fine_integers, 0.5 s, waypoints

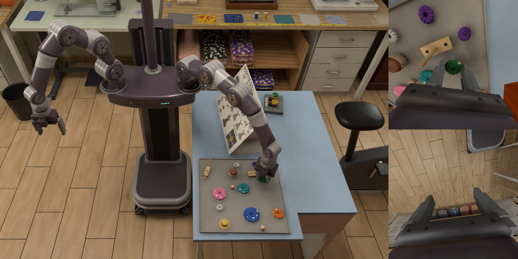R 323 -432 248, 0 0 -100, 0 100 0, 94. L 448 540 50, 1 0 -100, 49 87 1, 39. Base. Camera 1305 183 1374, -66 2 -75, 1 100 1
32304,-43229,24777,0,-31392,-10,9400,44805,53951,4967,7876,30348,69,3948,0,0,0

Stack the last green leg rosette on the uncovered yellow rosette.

32277,-43151,24822,-1,-31397,-11,9400,36051,62268,6789,7402,30524,-13,2868,23,5,-2
